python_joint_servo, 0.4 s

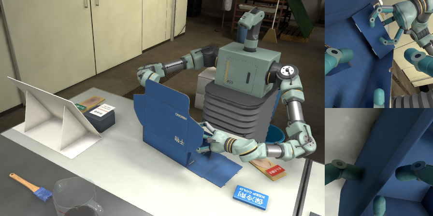R joints 70 41 -60 97 -132 116 108, 520 -186 53, 2 29 -96, 9 95 29, 48, tips 0 -33 133, 27 17 133, -28 17 132. L joints 55 33 -50 82 -73 76 -92, 529 28 109, -10 -97 -21, -2 -20 98, 79, tips 0 48 147, 41 -24 147, -41 -24 147. Torso joints 261. Base. Camera 1427 499 803, -70 -52 -49, -61 79 4
right.servo_j([1.222, 0.723, -1.040, 1.701, -2.305, 2.018, 1.894])
right.gripper.move(0.048)
right.move_thumb(0.000, -0.033, 0.133)
right.move_index(0.027, 0.017, 0.133)
right.move_middle(-0.028, 0.017, 0.132)
left.servo_j([0.954, 0.577, -0.880, 1.436, -1.273, 1.329, -1.603])
left.gripper.move(0.079)
left.move_thumb(0.000, 0.048, 0.147)
left.move_index(0.041, -0.024, 0.147)
left.move_middle(-0.041, -0.024, 0.147)
torso.move(0.261)
base.move(0.000, 0.000, 0.000)

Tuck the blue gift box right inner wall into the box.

right.servo_j([1.343, 0.633, -1.281, 1.684, -2.499, 2.132, 1.936])
right.gripper.move(0.047)
right.move_thumb(0.000, -0.031, 0.133)
right.move_index(0.028, 0.015, 0.133)
right.move_middle(-0.028, 0.015, 0.133)
left.servo_j([0.932, 0.568, -0.878, 1.434, -1.278, 1.303, -1.608])
left.gripper.move(0.093)
left.move_thumb(0.000, 0.047, 0.147)
left.move_index(0.049, -0.039, 0.146)
left.move_middle(-0.043, -0.032, 0.146)
